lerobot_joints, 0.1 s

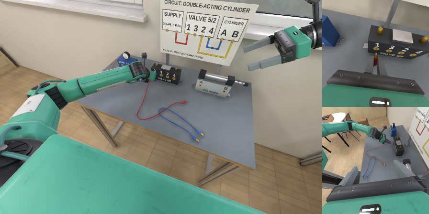R joints 65 36 -33 97 -71 89 -33, 590 -126 343, -5 82 -57, 100 4 -4, 110. L joints 56 51 -66 101 -146 58 52, 725 290 56, 73 -4 -68, -6 -100 0, 11. Torso joints 585. Base. Camera 127 25 569, 58 20 -79, 33 -95 0
{"right_j1.pos": 65.4, "right_j2.pos": 35.9, "right_j3.pos": -33.1, "right_j4.pos": 96.9, "right_j5.pos": -70.7, "right_j6.pos": 89.1, "right_j7.pos": -33.0, "right_grip.pos": 100, "left_j1.pos": 56.0, "left_j2.pos": 50.8, "left_j3.pos": -65.6, "left_j4.pos": 100.7, "left_j5.pos": -146.2, "left_j6.pos": 57.6, "left_j7.pos": 52.1, "left_grip.pos": 10, "t1.pos": 584.9, "forward.pos": 0.0, "left.pos": 0.0, "turn_left.pos": 0.0}

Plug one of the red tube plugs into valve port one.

{"right_j1.pos": 65.4, "right_j2.pos": 35.9, "right_j3.pos": -33.1, "right_j4.pos": 96.9, "right_j5.pos": -70.7, "right_j6.pos": 89.1, "right_j7.pos": -33.0, "right_grip.pos": 100, "left_j1.pos": 56.5, "left_j2.pos": 50.4, "left_j3.pos": -65.7, "left_j4.pos": 100.2, "left_j5.pos": -145.2, "left_j6.pos": 58.6, "left_j7.pos": 51.6, "left_grip.pos": 0, "t1.pos": 585.0, "forward.pos": 0.0, "left.pos": -0.2, "turn_left.pos": 0.0}
